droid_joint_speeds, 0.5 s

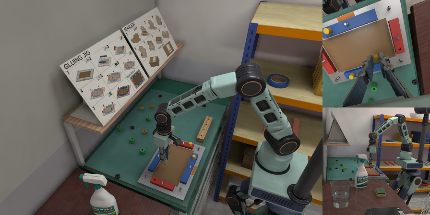R joints -32 28 -17 101 10 52 15, 496 160 125, 0 -1 -100, 6 100 -1, 16. Torso joints 367. Base. Camera 186 829 1010, 34 -71 -62, -91 -41 -3

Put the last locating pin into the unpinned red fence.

[-0.18, 0.27, 0.02, -0.32, 0.06, 0.06, 0.21, 1.00, 0.000, 0.000, 0.000, 0.000]
